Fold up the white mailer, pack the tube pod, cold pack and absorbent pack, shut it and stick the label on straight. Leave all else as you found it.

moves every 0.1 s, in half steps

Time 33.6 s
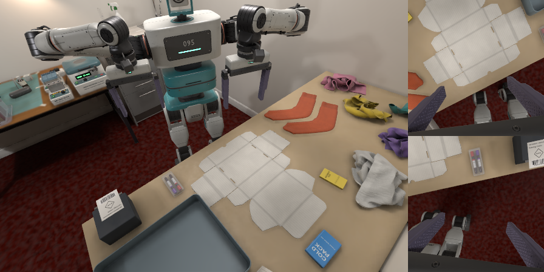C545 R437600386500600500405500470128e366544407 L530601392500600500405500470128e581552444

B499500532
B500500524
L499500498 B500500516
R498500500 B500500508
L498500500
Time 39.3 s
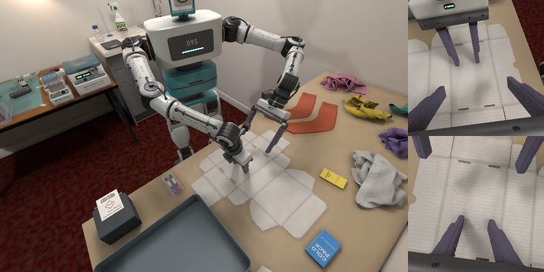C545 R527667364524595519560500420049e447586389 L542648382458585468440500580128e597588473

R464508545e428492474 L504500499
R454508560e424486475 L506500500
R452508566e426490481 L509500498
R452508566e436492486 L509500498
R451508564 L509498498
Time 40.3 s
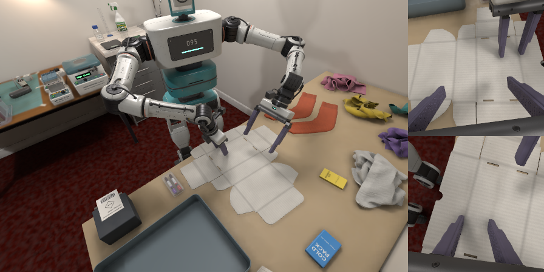C545 R508667389525595518560499420049e418582381 L545648381458585468440500580128e597588474

hold
hold
hold
L498500501
hold
hold
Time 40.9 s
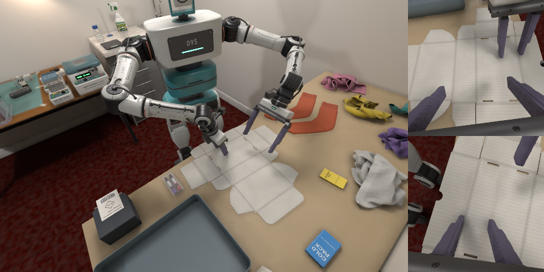C545 R508667389525595518560499420049e419582381 L544648381458585468440500580128e597588474

hold
R497484503
R492464506498500501500 L497504495
R471466517479508501500e476454496 L481524477498504501500
R444484533460514502500e468444498 L463546458495510503500
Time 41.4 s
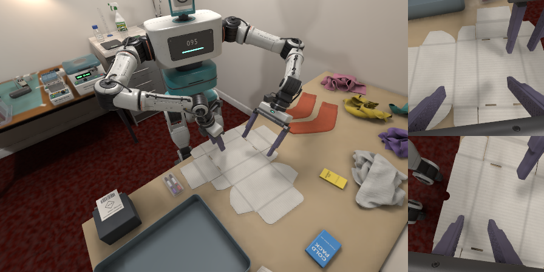C545 R503661393524597506557491418049e415577381 L542652378456584468442500581128e596589472

R431492544450516504500 L455556449495510503500
R430494546450516504500 L455554449493510502500
R444504533456514501500 L467550461494508500500
R460520519465512501500 L478542474496504501500
R485540500479508501500 L489534487
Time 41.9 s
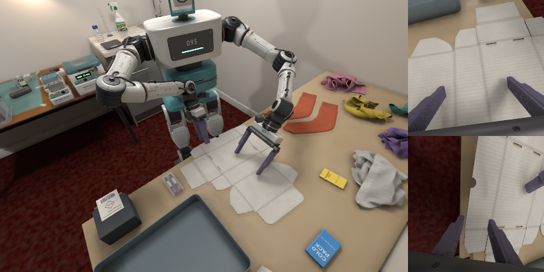C545 R488663401522591465547459422049e418573381 L532665367452582468448503586128e586598460

R506550485 L495526495
R509534482 L499520498
R508508485
R505488489
R503478495
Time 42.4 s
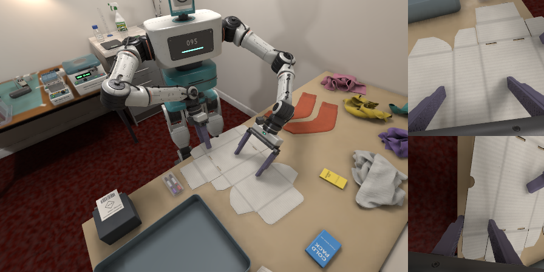C545 R489667398521591464546458422050e419577381 L532666367450581470448501586128e585599459

R503474495 L500518500
R504470491
R507466487
R513462483
R517460475
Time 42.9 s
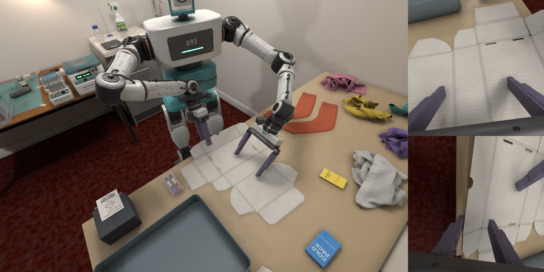C545 R490659396521591464547459422050e418572381 L532666367450581469448501585128e585599459

R520464468 L500520502497500495500
R524468463500502498500
R525474459502502499500
R526482455506500501500
R526492453509500506500e510484501
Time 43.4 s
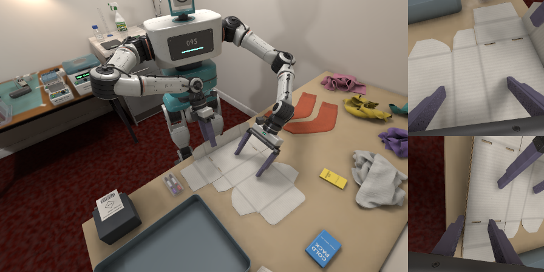C545 R495652387520592467547462421050e417567381 L532666366451581469448501585128e584600459

R528500454511500507500e518492501
R528508455511502505500e516500500
R525518459511502505500
R522526460511500505500
R520534464511500505500
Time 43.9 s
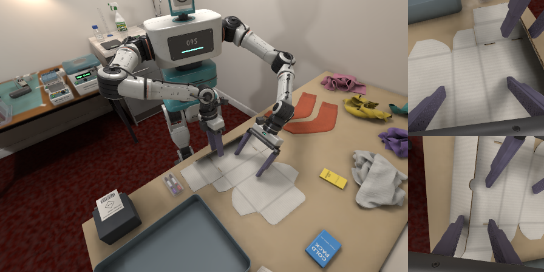C545 R503656376513597479549476417050e422567381 L532666366451581469448501585128e584599459

R516538469509500506500
R510540478507500506500
R507546481505500503500
R507556481
R504560484
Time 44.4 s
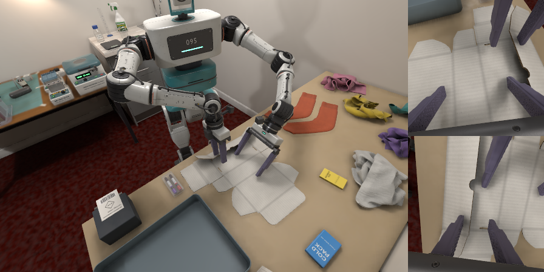C545 R505660373509599487551485415050e427572381 L532665366451581468448503585127e584599459

R503558486
hold
hold
hold
hold
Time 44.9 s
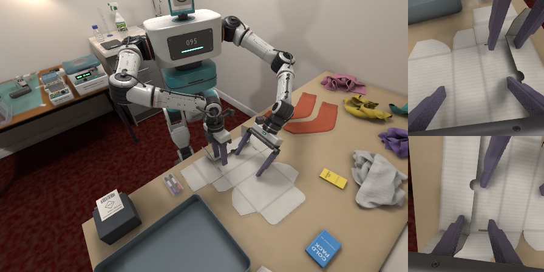C545 R505663372509599487551484415050e428574382 L532666366451581468448502585128e584600459

R496514499
R493492504492502498500
R485472517487502495500e474468497 Le501504504
R480456532482500489500
R475458543482500489500
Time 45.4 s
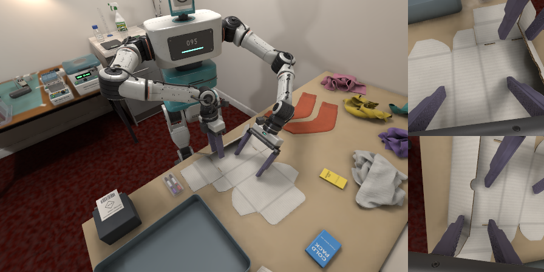C545 R503656376513597478549475417050e423568381 L532666366450581469448501585128e584600459

R473472551487500493500
R483496560507500504500
R494520563529500518500
R510536550537500524500
R519538532536500521500
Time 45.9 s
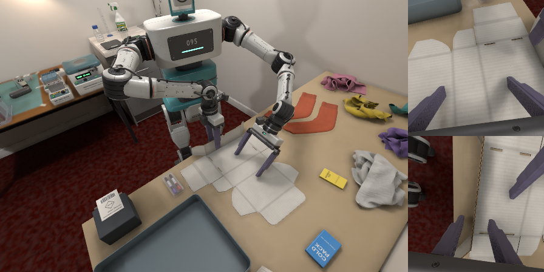C545 R500658392503600493551492414049e426568381 L532666366451581469448501585128e584599459

R514524518524500512500
hold
R500502500
hold
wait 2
R500502498
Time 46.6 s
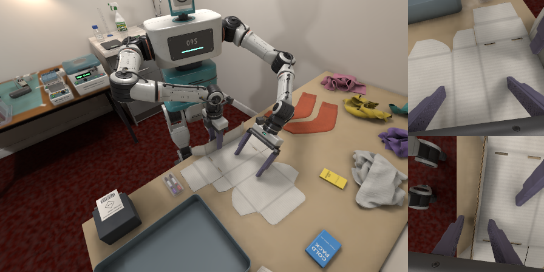C545 R501660393500600500551500414049e430572382 L532666366451581469448501585128e584599459

R501502496
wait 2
R500502500
hold
R500502500500500500460 L499518506499500496460
R500502498500500500460 L499518506499500496460
R500500498500500500460 L499518506497500495460
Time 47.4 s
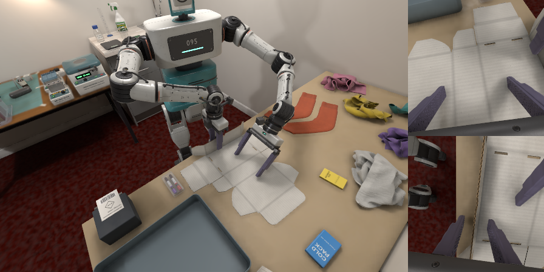C545 R501660393500600500551500414037e430572382 L532666366451581469448501585128e584599459

R500500500500500500463e499492498
L500518502497500495460
L508518494497498495460
L510518494497498495465
L512518495
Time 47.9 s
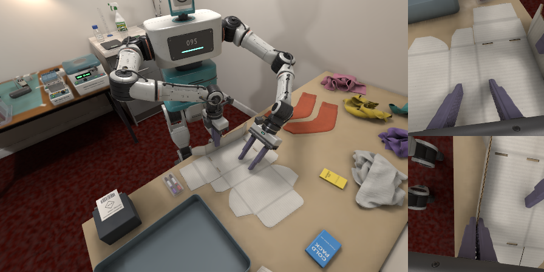C545 R502659392501600498550498414003e430571382 L531666367450581470449500586055e584600459

hold
hold
R493504502505496503500 L521502499502494499500
R491504496505492503500 L540474504511482507500
R492504492 L561456511520470519500
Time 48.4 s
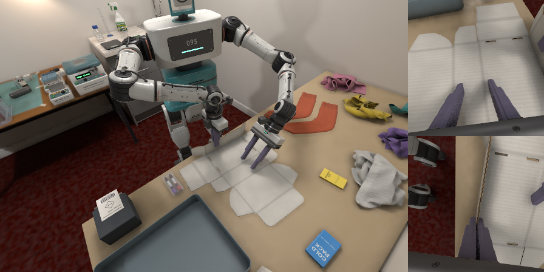C545 R501659392501600499552499415002e429571382 L534665368450581470446498584051e586599461

R497504497500504500500 L578458520529462530500e528482528
R501504502500508500500 L589474525536456536500e523488524
R503504505500510500500 L589476523536454536500
R502504507500510500500 L578482520539454535500
R502504509500510500500 L560492515541452533500
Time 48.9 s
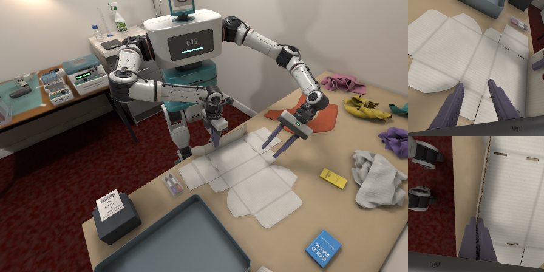C545 R501659392500600499548499412002e429571382 L558655374437572471425452545051e592596467

R502504507502510500500 L547500512544452532500
R502504507502510500500 L539504510545452528500
L533504508545452528500
R500504502500504500500 L533504508545452528500
R498500501502502499500 L524508504534464521500
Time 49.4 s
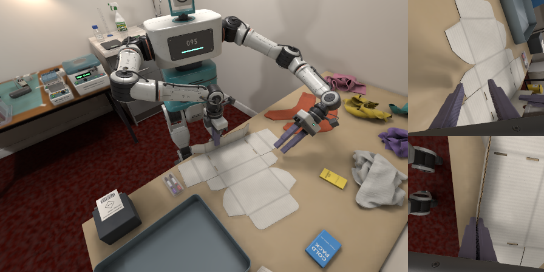C545 R502659393500600500542499409002e430571382 L569656377431565468437424483051e592597468

R496492499504502493500 L506514500516484510500
R497484497505500487500 L494512499
R495480497508500484500 L494506499
R495480497508500485500 L491504496e501494496
R494486499505500489500 L482502491
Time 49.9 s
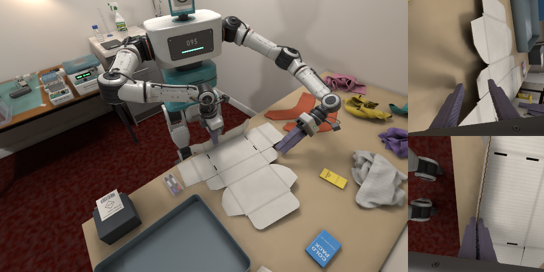C545 R500655393511599505542500409002e420571381 L569658377430564468442423473051e591597467

R498490500504500493500 L463500482
L435500471
R500500500500500498500 L420500465
L420500465
R502504500500500502500 L438502476495504497500
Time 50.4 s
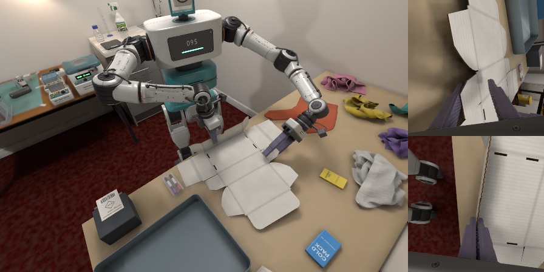C545 R500654393514599506541500409002e417571381 L552658369430564468442423473051e588599463

R505510503497498505500 L467502492485514494500
R507516504495498511500 L488502505477520492500
R505518503495498513500 L495502511472524489500
R505516503495498513500e542494505 L497504512470526488500e507502512
R504518501495498513500 L495504511468528488500e505502512
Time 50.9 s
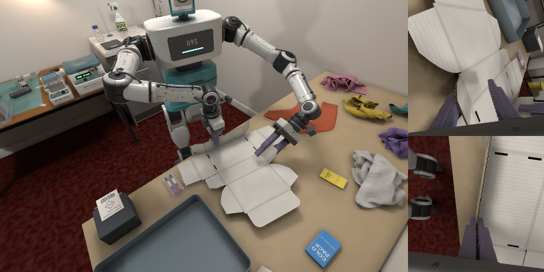C545 R501658393506600503541500409002e426571381 L547659369430564468433426498051e588600465

R504514501496498509500 L495504513464532487500e505508514
L494508515460534486500e505512514
L493508513459536483500
R500504500500498500500 L495508513459536483500
L495510513461536484500
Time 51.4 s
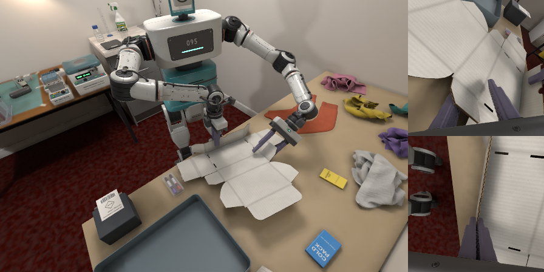C545 R501659393500600500541500409002e430570382 L546660373429562467430444545051e589603469

L497512514461536484500
L497512512459536483500
L498514510459534483500
L498516510459536483500
L497518512457536483500
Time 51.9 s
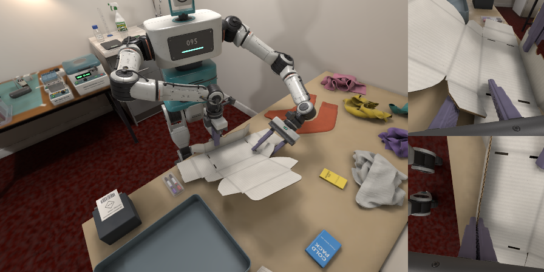C545 R501659393500600500541500409002e430571382 L546663376427560467448483584052e588607472

L496516507467528485500
L495512503482514491500
hold
hold
hold
L494506499499500498460
